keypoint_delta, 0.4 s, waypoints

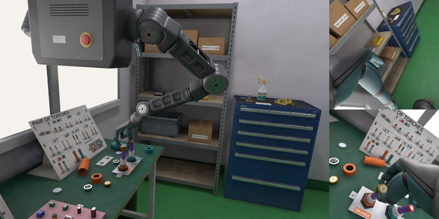R -188 427 1010, -2 100 -7, -97 0 25, 22, tips 15 26 124, 24 63 126, 6 63 125, -10 43 56. L -217 -25 1530, -1 100 0, -77 0 -64, 96, tips 15 12 123, 21 -106 124, 4 -106 125, -13 -107 122. Base. Camera 563, 1 22 97, 100 -4 0

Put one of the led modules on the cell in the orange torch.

R500505500485500504514500496t501511497i499493498m500496498r500500500 L500500500 B500500500
